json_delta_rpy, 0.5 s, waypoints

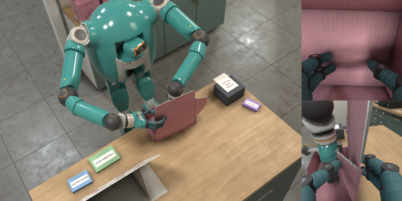R 586 -65 176, 10 92 -38, 100 -9 3, 23, tips 0 -27 145, 12 13 147, -12 14 146. L 526 40 19, 1 -1 -100, 3 100 -1, 59, tips 0 37 145, 12 -42 146, -12 -36 146. Base. Camera 1451 -442 1459, -59 23 -77, 45 89 -8

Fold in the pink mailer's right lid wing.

{"right": {"position": {"x": 0.6, "y": 0.2, "z": -1.2}, "rotation": {"roll": 0.0, "pitch": 0.1, "yaw": -0.1}, "grip": 0.00, "thumb": {"thumb_x": 0.0, "thumb_y": 26.6, "thumb_z": -8.7}, "index": {"index_x": 0.0, "index_y": -19.5, "index_z": -8.7}, "middle": {"middle_x": 0.0, "middle_y": -23.0, "middle_z": -8.0}}, "left": {"position": {"x": -0.8, "y": 3.0, "z": -9.9}, "rotation": {"roll": 0.3, "pitch": 0.4, "yaw": 0.1}, "grip": 0.51, "thumb": {"thumb_x": 0.0, "thumb_y": 4.0, "thumb_z": 0.8}, "index": {"index_x": 0.0, "index_y": 1.9, "index_z": 1.1}, "middle": {"middle_x": 0.0, "middle_y": -3.4, "middle_z": 0.9}}, "base": {"forward": -0.1, "left": -0.1, "turn_left": 0.0}}
